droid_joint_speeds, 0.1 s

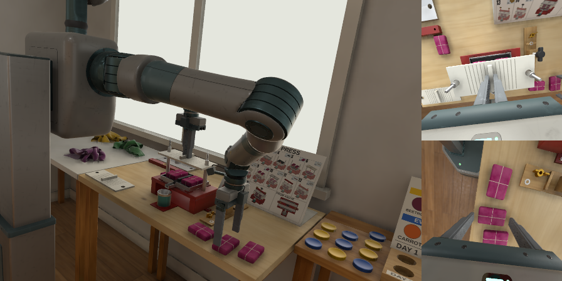R joints 89 90 -129 129 -118 60 -46, 311 -483 46, 0 0 -100, 100 6 0, 102. L joints 82 -1 -90 100 82 -92 102, 464 -142 200, 0 0 -100, 0 -100 0, 12. Torso joints 855. Base. Camera -417 -927 542, 78 59 -22, 62 -77 11

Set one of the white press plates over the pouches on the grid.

[-0.12, -0.13, -0.10, -0.13, -0.11, -0.21, 0.09, 0.20, -0.17, -0.02, -0.22, -0.12, -0.20, 0.20, -0.05, 1.00, 0.001, 0.000, 0.000, 0.00]
